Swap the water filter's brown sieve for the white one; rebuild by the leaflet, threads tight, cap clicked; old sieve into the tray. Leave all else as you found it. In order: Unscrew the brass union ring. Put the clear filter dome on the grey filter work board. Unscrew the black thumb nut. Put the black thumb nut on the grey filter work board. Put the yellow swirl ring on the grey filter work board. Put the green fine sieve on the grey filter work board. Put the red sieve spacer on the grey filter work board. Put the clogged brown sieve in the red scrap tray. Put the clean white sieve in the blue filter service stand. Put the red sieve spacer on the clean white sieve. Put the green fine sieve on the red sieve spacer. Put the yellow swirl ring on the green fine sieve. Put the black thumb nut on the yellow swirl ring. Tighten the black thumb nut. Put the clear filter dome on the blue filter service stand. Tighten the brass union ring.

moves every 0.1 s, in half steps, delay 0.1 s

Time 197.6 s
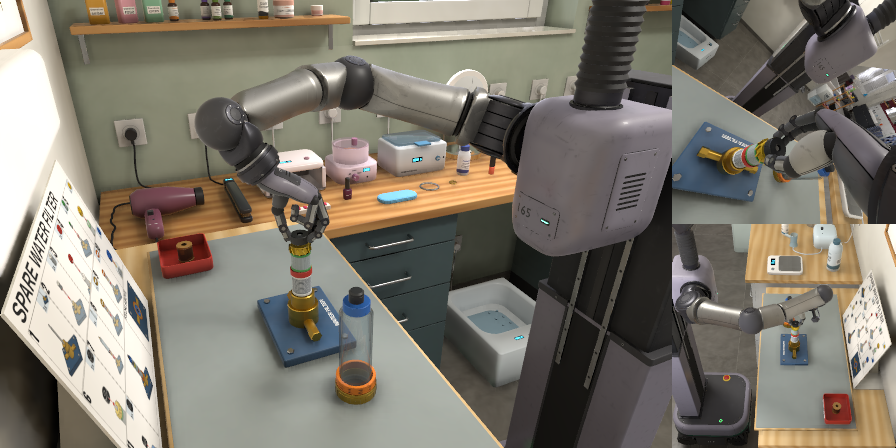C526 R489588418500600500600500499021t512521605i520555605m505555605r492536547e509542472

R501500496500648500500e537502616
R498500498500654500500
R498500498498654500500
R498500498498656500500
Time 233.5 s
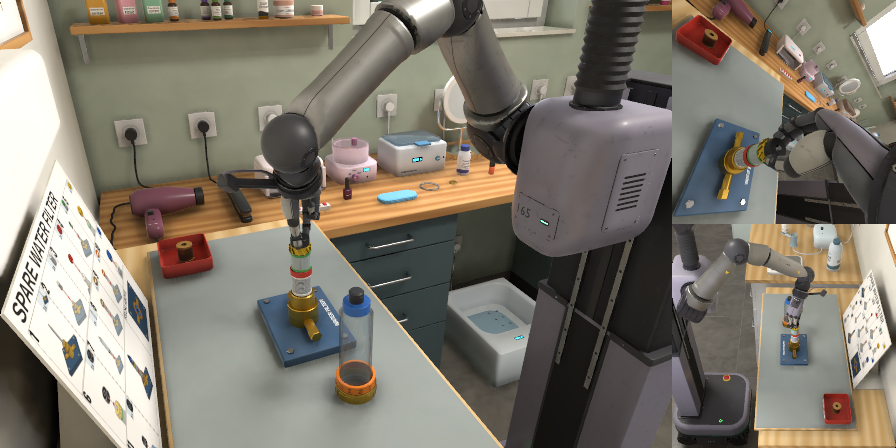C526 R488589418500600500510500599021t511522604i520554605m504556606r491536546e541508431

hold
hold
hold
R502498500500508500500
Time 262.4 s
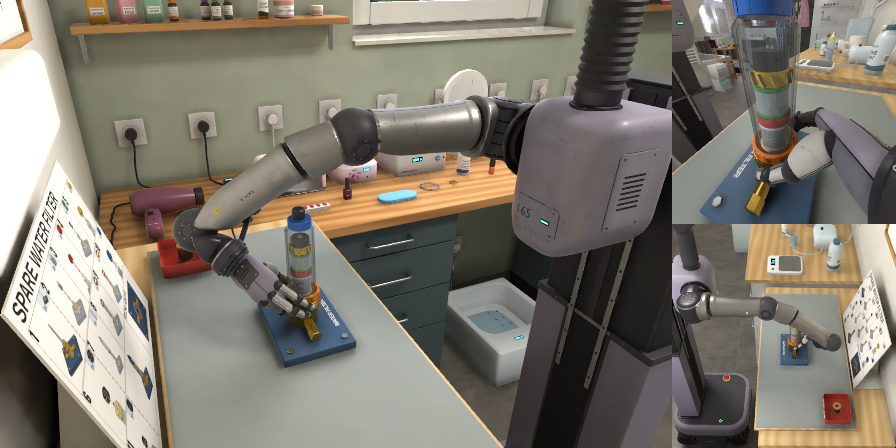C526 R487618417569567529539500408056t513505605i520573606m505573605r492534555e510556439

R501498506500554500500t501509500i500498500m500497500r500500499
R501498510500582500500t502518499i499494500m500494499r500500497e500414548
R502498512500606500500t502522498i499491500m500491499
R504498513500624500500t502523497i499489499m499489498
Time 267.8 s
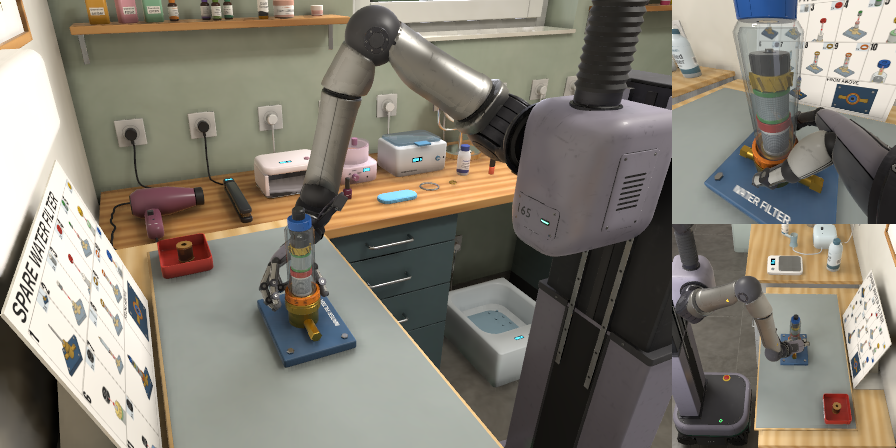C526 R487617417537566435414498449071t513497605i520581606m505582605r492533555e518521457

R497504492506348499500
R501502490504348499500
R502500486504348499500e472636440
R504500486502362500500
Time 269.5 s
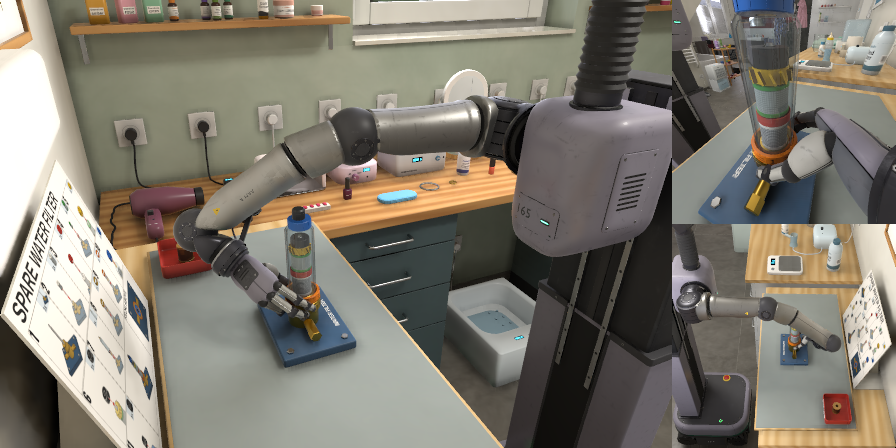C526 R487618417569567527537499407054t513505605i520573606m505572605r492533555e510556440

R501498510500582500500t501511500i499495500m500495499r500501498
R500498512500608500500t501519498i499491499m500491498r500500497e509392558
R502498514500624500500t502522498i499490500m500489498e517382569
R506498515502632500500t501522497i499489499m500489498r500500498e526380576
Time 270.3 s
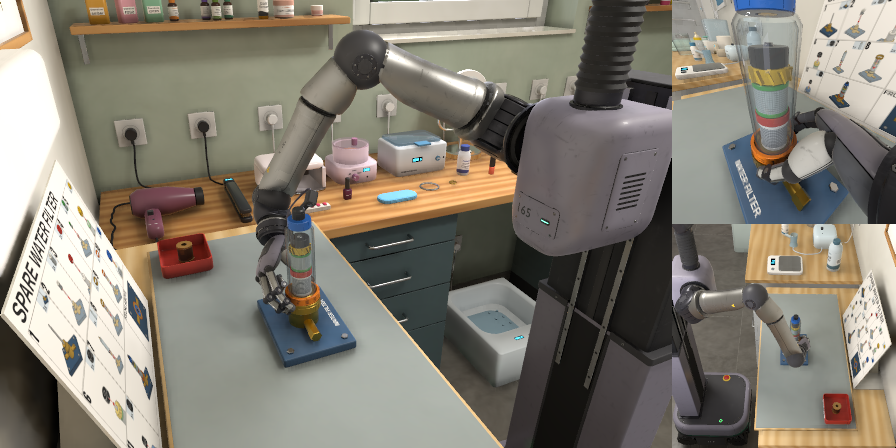C526 R487618418556567452436498423052t513506605i520570605m506569605r492534551e514528456

R518498504501626496500t502524497i500492499r500500498e531452540
R518498502503622496500e523466491
R518500500503620496500e518478442
R516500498504620499500t506525497m500491498r500501499
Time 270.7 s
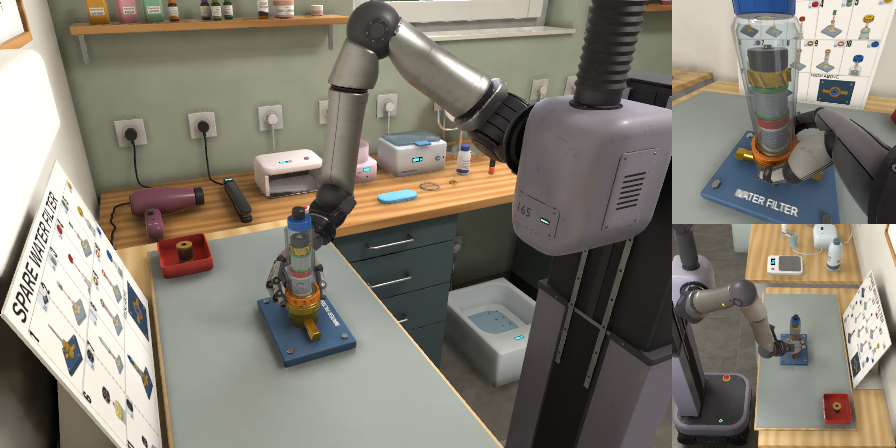C526 R488618418514566426402500481052t510505604i519570605m505569605r492534549e519519464

R517500496504622501500
R515500494506624503500
R513500492504626503500t508524497i499491500r500501499
R511500489504628503500
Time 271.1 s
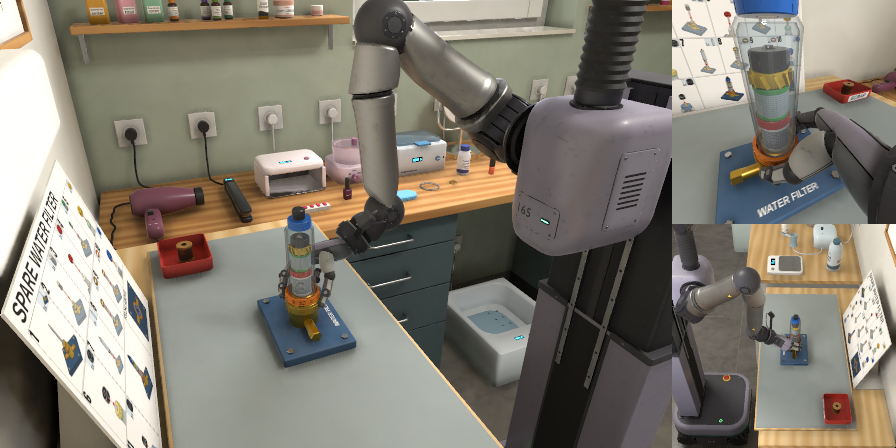C526 R488618418469567433410501543052t510506604i520571605m505570605r492535548e522518449

R510500487502632502500
R508500485502636502500
R507500481500638500500
R505500480500638500500
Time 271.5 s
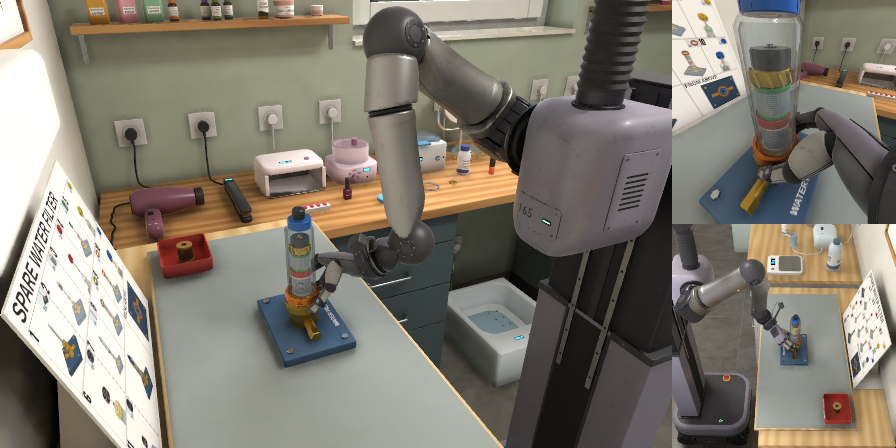C526 R489618418433567469457499590052t511506604i519570606m505569605r492535547e524522435

R503500480500634498500
R500500482500618498500
R498500486500596498500
R499500490500562500500
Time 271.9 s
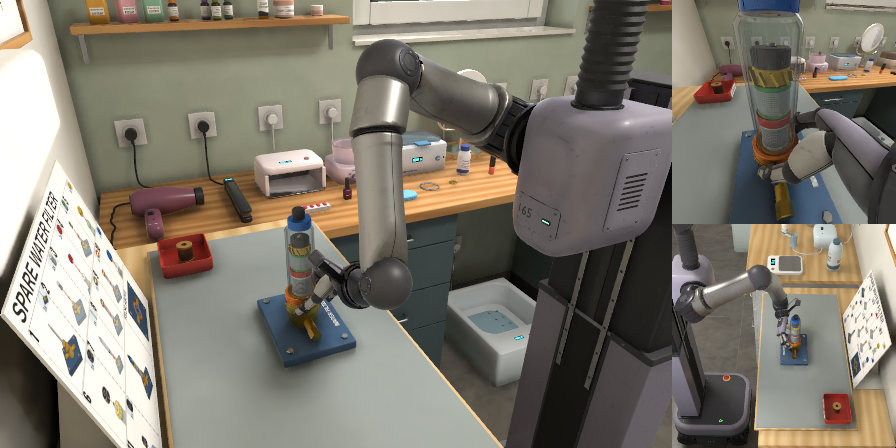C526 R489618417429567520526499597051t512506604i520571606m505570605r492535547e521533429

hold
R501498496500514502500
R500498498
hold
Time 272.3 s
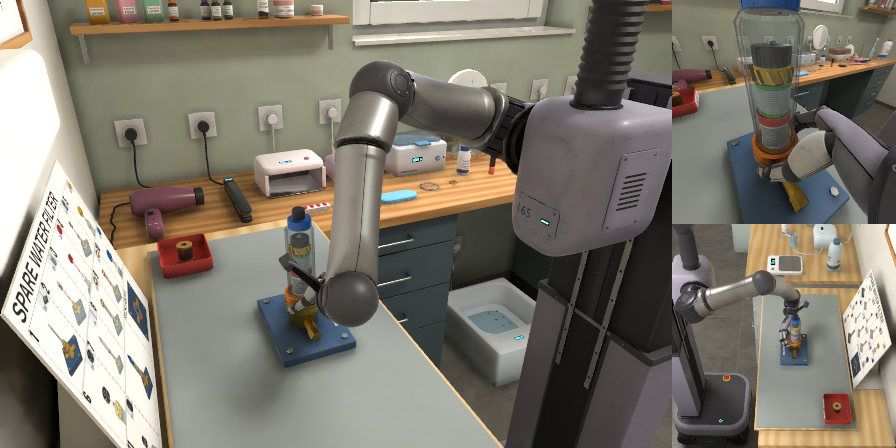C526 R489618417437568538551499586051t513507605i520571606m505571605r492535547e519538428

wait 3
R498498500
hold
hold
R498498500500496502500t504520497r500501499
R500498500500488502500t502509500i499496500m500495500
R500498502500468502500t500499500i500501500m500501500r500499500
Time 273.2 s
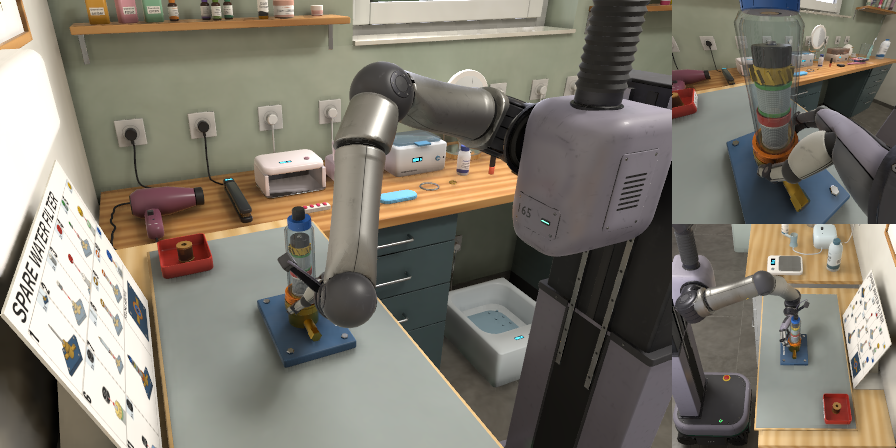C526 R489618417437568538551499586051t513507605i520572606m505571605r492536547e519538428

R501498506500442500500t500498500i500502500m500502500r500499501
R501498510500410500500t500497500i500503500m500502500
R500498514500380500500t500496500i500503500m500503500
R502498516500362500500t500491500i500508500m500508500r500499503
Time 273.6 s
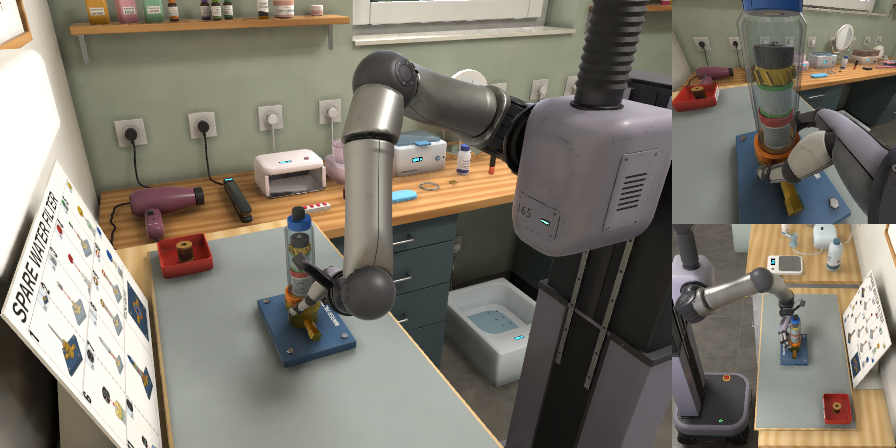C526 R489618417429567522529499596056t513505605i520574606m505574605r492535547e521533429

R502498516500354498500i500506500r500499505e522428545
R504500515500360498500t500495500m500505500e519440543
R502500512501366496500t500499500r500500505e509456552
R503502508501374496500
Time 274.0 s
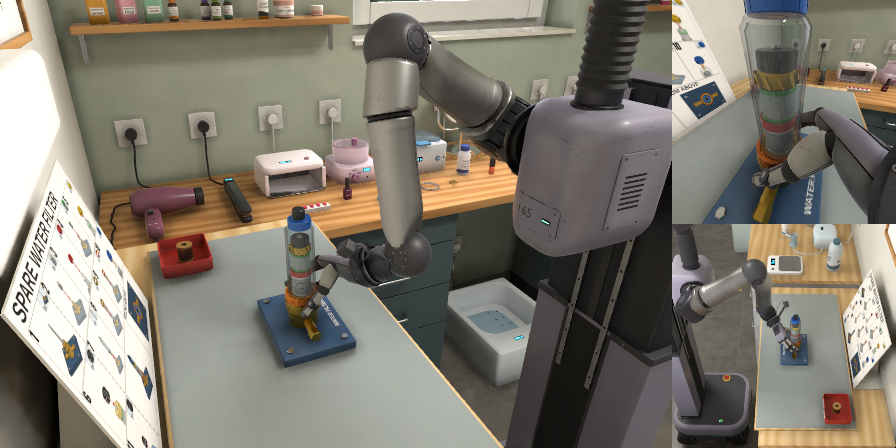C526 R487618418432566468457499590072t513497605i520581606m505581605r492534552e524522434

R499500506501376496500
R497500504500378498500r500500501
R496500503500378498500
R494500503500378500500e477504614
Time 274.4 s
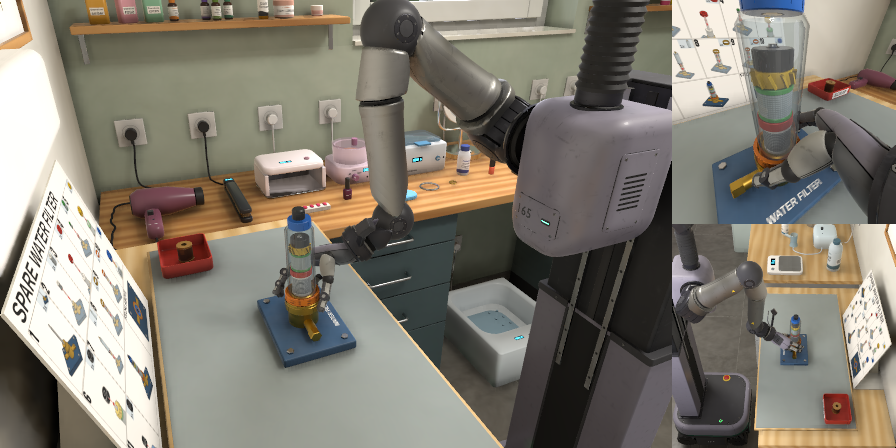C526 R487618418467567434411500545072t513497605i520581606m505581605r492534555e523518445

R491500505500376502500e479514580
R489500505501374504500e480524528
R488500502504372503500e475540489
R488502496504364503500e467558463
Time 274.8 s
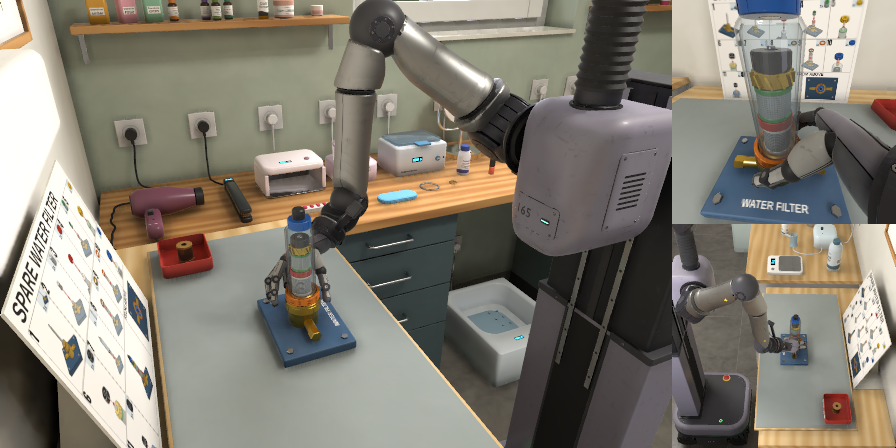C526 R487618417513566426402499482072t513497605i520581606m505581605r492534555e519519459

R493502495504356501500
R497504494504350499500
R499504492506348499500
R502502488506348499500e467626441
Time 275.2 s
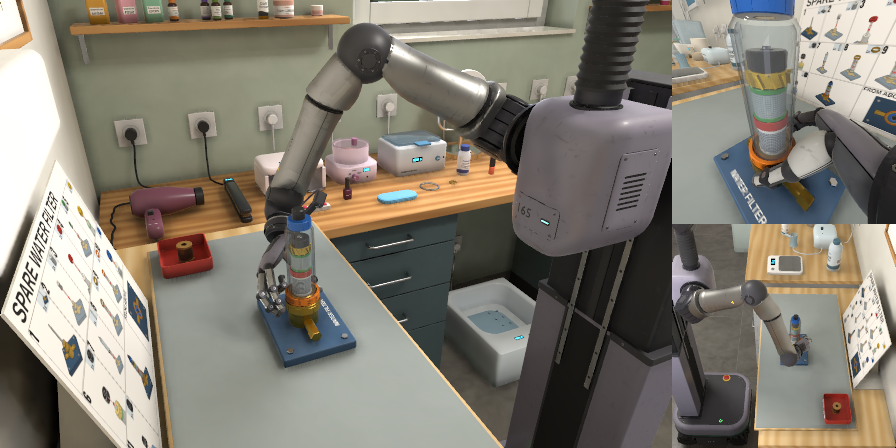C526 R487618417557567453439497421072t513497605i520581606m505581605r492534555e514529452

R504500486504352501500
R504498486502370500500
R503498490502396500500
R505498493502434500500
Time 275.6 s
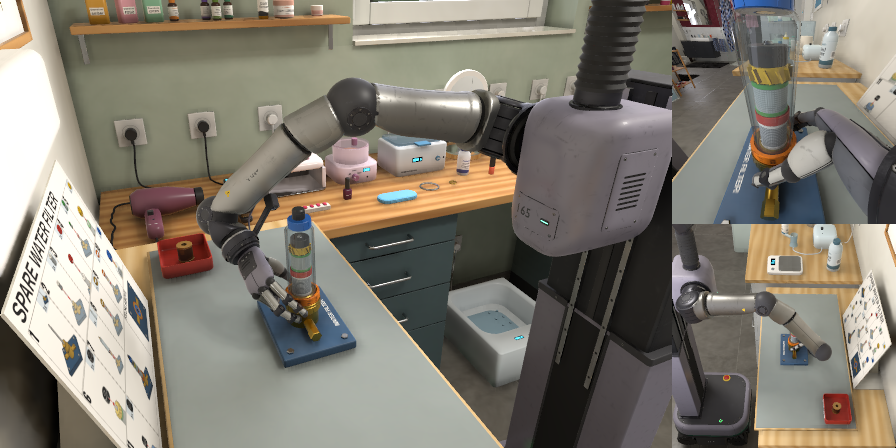C526 R487618417573567509513499401072t513497605i520581606m505581605r492534555e510549443

hold
R504496499500486500500
hold
hold
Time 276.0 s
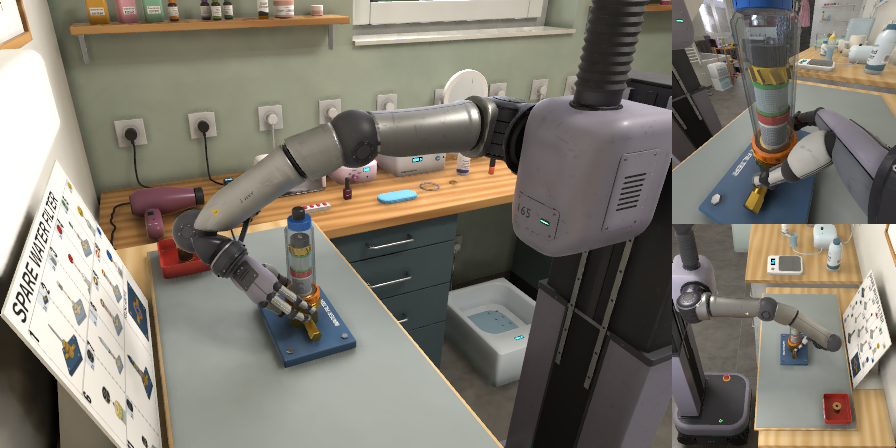C526 R487618417568567530540500408072t513497605i520581606m505581605r492534555e510558439

hold
R502500498500502500500t500504500i500496500m500495500
R502500498500506500500t500511500i500489500m500488500
R502500500500510500500t500511500m500488500
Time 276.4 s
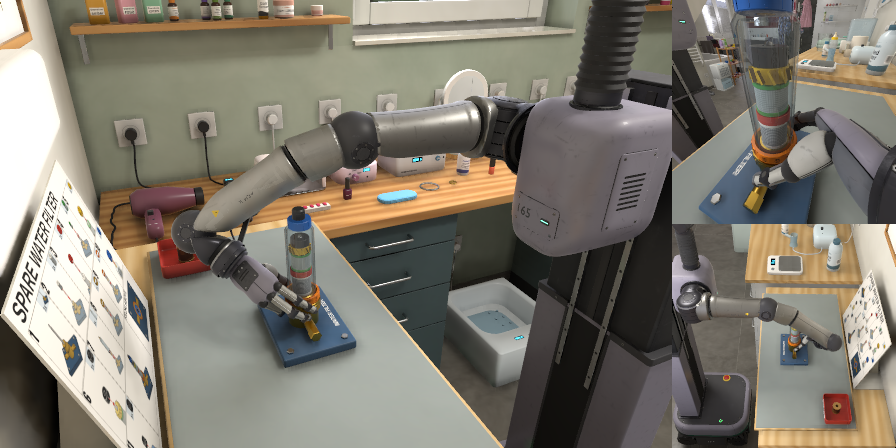C526 R487618417568567530540500408064t513501605i520577606m505577605r492534555e510558439

R502498500500516500500t500510499i500490499m500489500
R501498504500534500500t500499500i500502500m500499500
R501498506500554500500t500507500i500499500m500496499r500500499
R500498512500584500500t501516499i499495500m500493498r500500497
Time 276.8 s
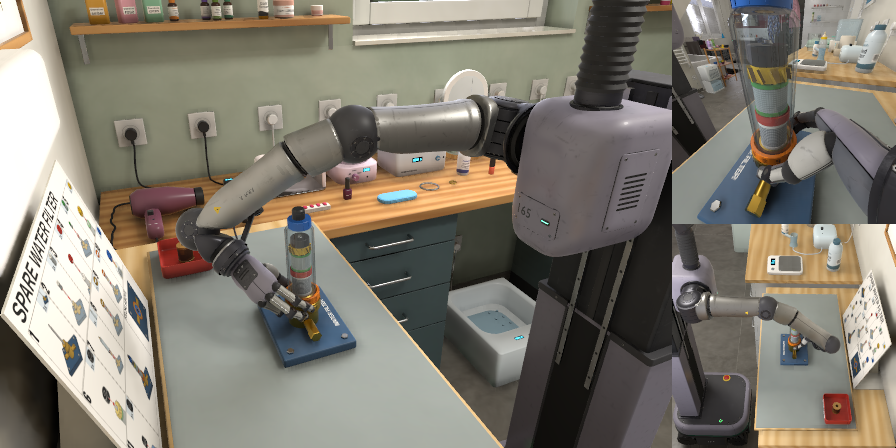C526 R487618417571567522530500405055t512505604i520572605m505572605r492534555e510556440

R502498514500608500500t502522498i499491499m500490498e507392555
R504498515500624500500t502520498i499491500e515382569
R506496513500632500500t502522497i499488499m500487498r500500498e525382574
R511496511500634500500r500500498e532390577
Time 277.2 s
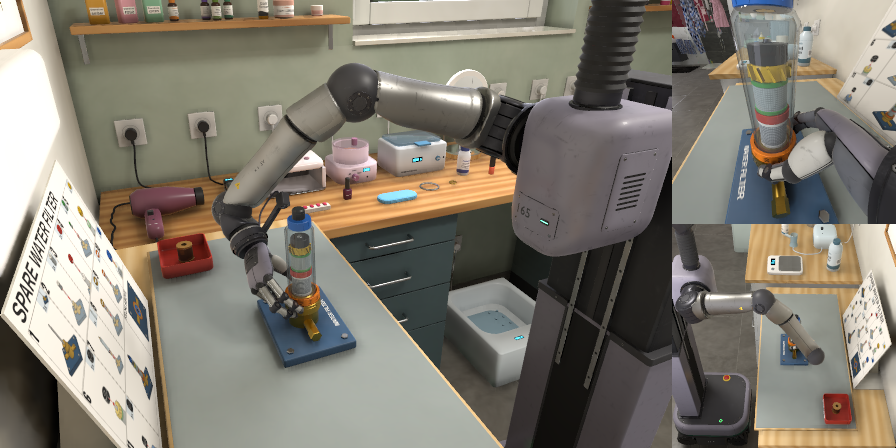C526 R487619418570567475468499405051t513507605i520571606m505570605r492534552e511537450

R513496510502636498500t502523497r500500498
R515496508502634498500i499491499m500490498r500500498
R517498506500632498500
R520498503501626496500m500492499r500500498
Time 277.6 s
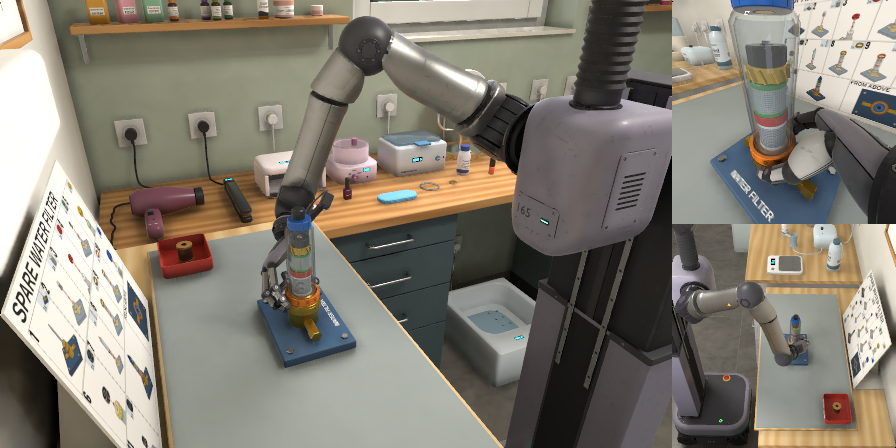C526 R487618418536567435413498450051t511505604i519568605m505568605r492534550e517523462

R520498501501622496500
R519500496503620496500
R517500496504620499500t506525497m501491498r500501499e515490405
R517500494504622501500
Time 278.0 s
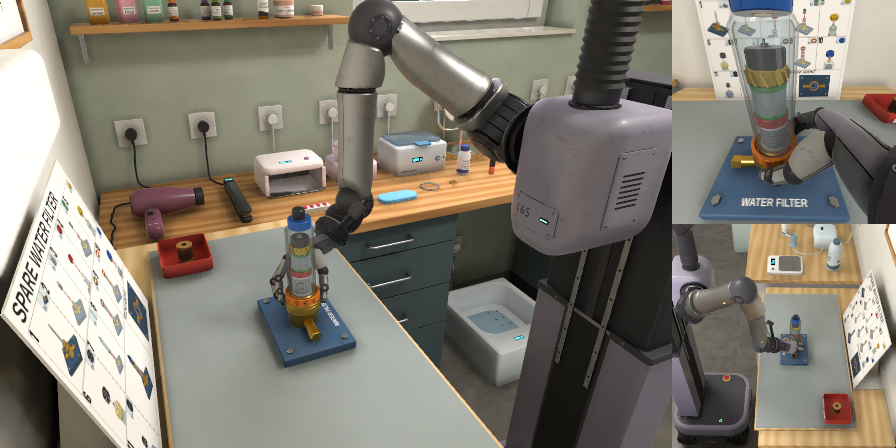C526 R488618418497566425400501505051t508505604i519569605m504569605r492534548e520519462

R515500492504624503500t509526497m501490498
R513500490504626503500
R512500487504628503500t509524497m500489498r499501499
R508500483502632502500
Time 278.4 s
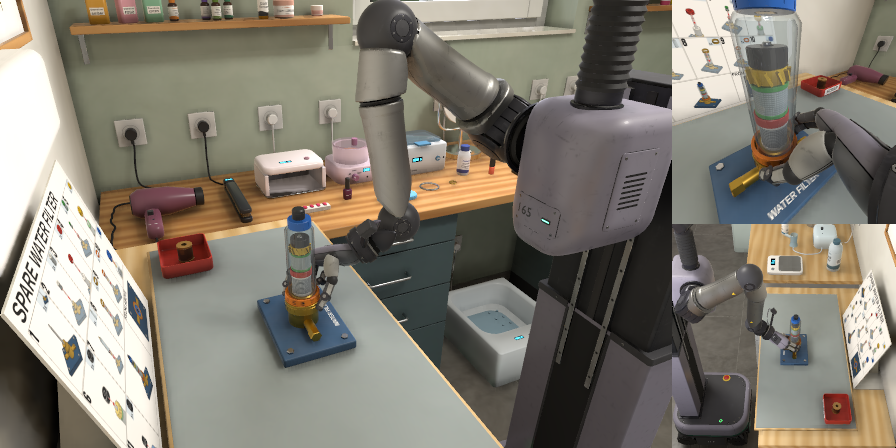C526 R489618419453567443423501564051t510506604i519569605m504570605r492535548e522519445

R507500481502636502500
R505500478500638500500
R503500478500638500500
R499500478500632500500
